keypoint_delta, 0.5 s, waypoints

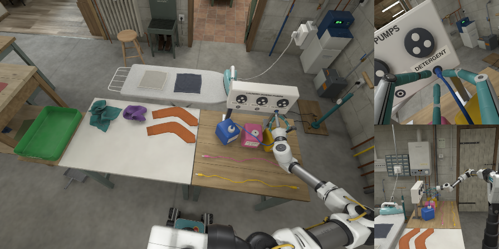R 544 894 617, 27 26 93, 43 83 -36, 26, tips 0 -19 200, 17 10 200, -17 10 199. Base. Camera 1145, -1 85 53, 100 1 0

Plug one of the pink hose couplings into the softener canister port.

R477447429555516480510518485t500500500i499500500m500500500 B500500500
